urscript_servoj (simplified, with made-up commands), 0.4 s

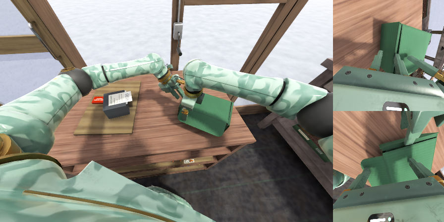R joints 96 3 -93 83 107 -103 28, 514 49 98, 19 -1 -98, 98 -8 19, 110. L joints 80 39 -77 84 118 -69 47, 585 113 81, 11 -60 -79, -18 -80 58, 33. Torso joints 255. Base. Camera 169 28 501, 56 22 -80, 37 -93 0
right: servoj([1.6823, 0.0467, -1.6289, 1.4522, 1.8622, -1.7897, 0.4913])
right: rq_move(0)
left: servoj([1.4020, 0.6782, -1.3473, 1.4640, 2.0587, -1.2017, 0.8122])
left: rq_move(178)
set_torso([0.255])
set_base([0.000, 0.000, 0.0000])

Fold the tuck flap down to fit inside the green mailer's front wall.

right: servoj([1.6754, 0.0564, -1.6782, 1.5836, 1.8017, -1.7752, 0.6175])
left: servoj([1.3980, 0.6646, -1.3632, 1.4522, 2.0301, -1.1988, 0.8207])
left: rq_move(185)
set_torso([0.254])
set_base([0.000, 0.000, -0.0002])
